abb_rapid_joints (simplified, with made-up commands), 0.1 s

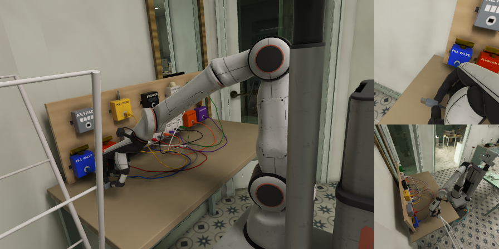R joints -17 -6 126 28 24 -13, 546 244 52, -3 42 -91, 100 6 0, 0, tips 24 51 154, 26 81 157, 9 64 89, -14 60 80, -31 59 72. Torso joints 326. Base. Camera -176 591 485, 65 -70 -30, -75 -65 -10
MoveAbsJ [-16.5,-6.0,126.2,28.0,23.9,-12.5], v10, fine, tool0;
g_MoveTo 0.0;
Set_thumb [24.1,51.2,154.0];
Set_index [26.0,80.8,156.6];
Set_middle [9.5,64.2,88.8];
Set_ring [-14.1,59.9,79.8];
Set_little [-31.1,59.2,72.3];
Set_torso [326.4];
Set_base [0.0,0.0,0.0];

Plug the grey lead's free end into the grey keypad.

MoveAbsJ [-19.1,-8.9,126.3,9.6,23.1,12.1], v800, fine, tool0;
Set_thumb [26.1,64.2,148.0];
Set_index [28.0,67.8,149.6];
Set_middle [9.5,64.2,88.6];
Set_ring [-14.3,60.8,79.3];
Set_little [-30.4,58.9,72.0];
Set_base [0.0,0.1,0.0];
